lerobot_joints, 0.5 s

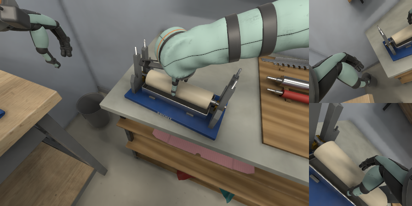R joints 130 47 -103 107 106 -98 148, 564 -79 70, 1 1 -100, 87 -50 0, 67, tips 13 0 104, 18 79 106, 4 79 105. L joints 121 88 -75 121 114 -90 83, 523 218 202, 0 -1 -100, -99 11 0, 30, tips 12 -18 104, 18 -61 105, 4 -61 105. Torso joints 122. Base. Head 0 34. Camera 236 1 396, 62 0 -79, 0 -100 0
{"right_j1.pos": 129.7, "right_j2.pos": 47.0, "right_j3.pos": -103.3, "right_j4.pos": 107.4, "right_j5.pos": 105.9, "right_j6.pos": -97.6, "right_j7.pos": 148.4, "right_grip.pos": 83, "right_thumb_x.pos": 13.0, "right_thumb_y.pos": -0.4, "right_thumb_z.pos": 104.2, "right_index_x.pos": 18.0, "right_index_y.pos": 79.0, "right_index_z.pos": 105.5, "right_middle_x.pos": 3.9, "right_middle_y.pos": 78.5, "right_middle_z.pos": 105.5, "left_j1.pos": 120.7, "left_j2.pos": 88.4, "left_j3.pos": -75.4, "left_j4.pos": 120.7, "left_j5.pos": 114.1, "left_j6.pos": -89.9, "left_j7.pos": 83.2, "left_grip.pos": 38, "left_thumb_x.pos": 12.2, "left_thumb_y.pos": -18.2, "left_thumb_z.pos": 103.9, "left_index_x.pos": 17.7, "left_index_y.pos": -61.3, "left_index_z.pos": 105.4, "left_middle_x.pos": 3.7, "left_middle_y.pos": -60.7, "left_middle_z.pos": 105.0, "t1.pos": 121.9, "forward.pos": 0.0, "left.pos": 0.0, "turn_left.pos": 0.0, "pan.pos": 0.0, "tilt.pos": 34.4}

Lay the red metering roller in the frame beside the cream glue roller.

{"right_j1.pos": 137.8, "right_j2.pos": 51.2, "right_j3.pos": -100.4, "right_j4.pos": 105.1, "right_j5.pos": 116.4, "right_j6.pos": -102.1, "right_j7.pos": 140.9, "right_grip.pos": 83, "right_thumb_x.pos": 13.0, "right_thumb_y.pos": -0.8, "right_thumb_z.pos": 104.9, "right_index_x.pos": 18.1, "right_index_y.pos": 79.6, "right_index_z.pos": 105.6, "right_middle_x.pos": 3.9, "right_middle_y.pos": 78.2, "right_middle_z.pos": 105.4, "left_j1.pos": 120.5, "left_j2.pos": 79.7, "left_j3.pos": -75.9, "left_j4.pos": 113.5, "left_j5.pos": 108.6, "left_j6.pos": -89.8, "left_j7.pos": 86.0, "left_grip.pos": 38, "left_thumb_x.pos": 12.3, "left_thumb_y.pos": -18.1, "left_thumb_z.pos": 103.9, "left_index_x.pos": 17.7, "left_index_y.pos": -61.3, "left_index_z.pos": 105.4, "left_middle_x.pos": 3.8, "left_middle_y.pos": -60.7, "left_middle_z.pos": 105.1, "t1.pos": 121.9, "forward.pos": 0.0, "left.pos": -0.1, "turn_left.pos": 0.0, "pan.pos": 0.0, "tilt.pos": 34.4}
